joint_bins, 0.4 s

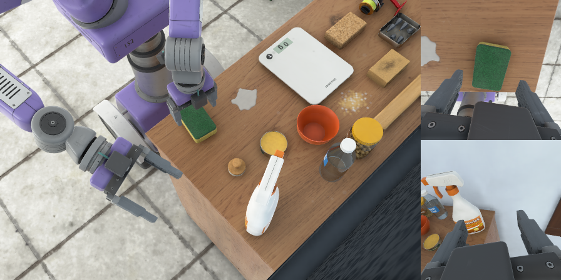R joints 69 42 62 97 21 8 -85, 618 -338 244, 87 33 -37, 35 -94 0, 82. L joints -37 59 -3 81 -17 53 37, 449 -131 85, 0 0 -100, -17 -98 0, 88. Torso joints 193. Camera 852 -386 925, -34 25 -91, 67 74 -5

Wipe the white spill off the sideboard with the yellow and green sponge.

128 128 129 129 128 128 128 222 134 151 126 116 126 117 126 239 128
